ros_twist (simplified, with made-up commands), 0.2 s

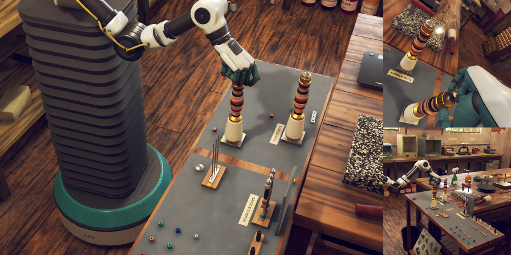R 598 -266 1087, 0 0 -100, 95 -32 0, 21, tips 17 22 107, 17 72 108, 7 43 69, -10 41 60, -21 40 55. Base. Camera 778 -1330 1895, -21 71 -67, 96 29 1

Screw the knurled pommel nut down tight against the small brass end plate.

twist: {linear: {x: 0.005, y: 0.002, z: 0.000}, angular: {x: -0.02, y: 0.00, z: 2.05}}
gripper: {position: 0.021}
thumb: {thumb_x: 0.000, thumb_y: 0.000, thumb_z: 0.000}
index: {index_x: 0.000, index_y: 0.000, index_z: 0.000}
middle: {middle_x: 0.000, middle_y: 0.001, middle_z: 0.009}
ring: {ring_x: 0.000, ring_y: -0.002, ring_z: 0.010}
little: {little_x: -0.005, little_y: 0.000, little_z: 0.002}
cmd_vel: {linear: {x: 0.000, y: 0.000}, angular: {z: 0.00}}
